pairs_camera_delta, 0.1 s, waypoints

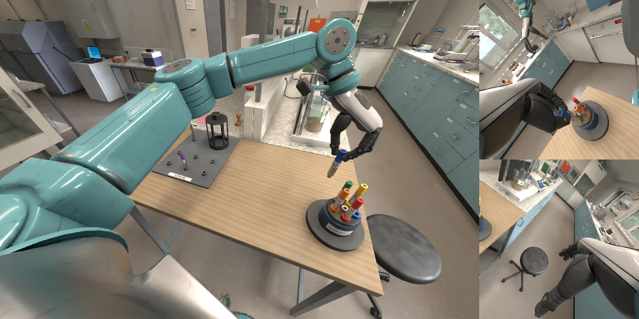R 550 162 120, 0 75 66, 56 -55 62, 96, tips 15 -12 123, 21 106 124, 4 106 125. L 240 -16 379, 0 74 67, -79 -41 45, 8, tips 15 -35 124, 24 -58 126, 6 -57 125. Base. Head 34 42. Camera 515, 0 -75 -67

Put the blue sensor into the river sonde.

R: position x=+0 y=+0 z=+0 rotation rx=+0.1 ry=+0.0 rz=+0.0 | L: position x=+31 y=+13 z=-19 rotation rx=+0.0 ry=+1.3 rz=+0.9 grip=-8 thumb thumb_x=+1 thumb_y=-11 thumb_z=-4 index index_x=-1 index_y=+6 index_z=-2 middle middle_x=+0 middle_y=+5 middle_z=-2 | base forward=+0 left=+0 turn_left=+0.0 | head pan=-0.9 tilt=+0.0
